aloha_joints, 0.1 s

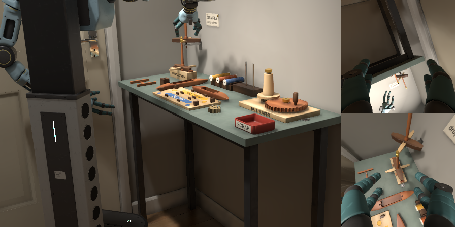R joints 50 85 -58 117 -99 44 -87, 514 -305 1047, 56 31 -77, 49 -87 0, 69, tips 19 -43 131, 19 43 131, -19 43 131, -19 -43 131. L joints -15 24 -56 75 52 42 -148, 315 51 744, 87 -44 -21, 49 79 36, 112, tips 19 66 131, 19 -66 131, -19 -66 131, -19 66 131. Torso joints 783. Base. Camera -1563 -985 1307, 90 34 -29, 34 -94 -5
[-0.265, 0.413, -0.976, 1.314, 0.906, 0.726, -2.585, 1.00, 0.019, 0.066, 0.131, 0.019, -0.066, 0.131, -0.019, -0.066, 0.131, -0.019, 0.066, 0.131, 0.871, 1.479, -1.016, 2.041, -1.724, 0.775, -1.519, 0.62, 0.019, -0.043, 0.131, 0.019, 0.043, 0.131, -0.019, 0.043, 0.131, -0.019, -0.043, 0.131, 0.783, 0.000, 0.000, 0.000]

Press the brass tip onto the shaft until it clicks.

done
